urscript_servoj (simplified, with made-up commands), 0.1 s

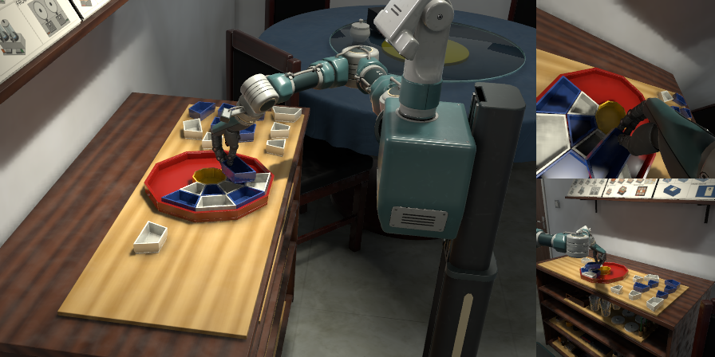R joints 77 75 -80 124 54 -84 81, 478 -298 106, -7 5 -100, 86 -51 -8, 0, tips 15 40 124, 24 53 125, 6 54 125, -10 42 56, -22 42 51. Torso joints 655. Base. Camera 174 1240 944, 11 -86 -49, -99 -14 3
servoj([1.3416, 1.3101, -1.3974, 2.1588, 0.9385, -1.4609, 1.4119])
rq_move(255)
set_thumb([0.015, 0.040, 0.124])
set_index([0.024, 0.053, 0.125])
set_middle([0.006, 0.054, 0.125])
set_ring([-0.010, 0.042, 0.056])
set_little([-0.022, 0.042, 0.051])
set_torso([0.655])
set_base([0.000, 0.000, 0.0000])

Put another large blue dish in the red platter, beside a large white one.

servoj([1.3328, 1.4385, -1.3984, 2.1184, 0.9892, -1.3838, 1.3247])
set_thumb([0.017, 0.060, 0.116])
set_index([0.021, 0.044, 0.122])
set_middle([0.005, 0.045, 0.121])
set_ring([-0.010, 0.043, 0.056])
set_little([-0.021, 0.041, 0.051])
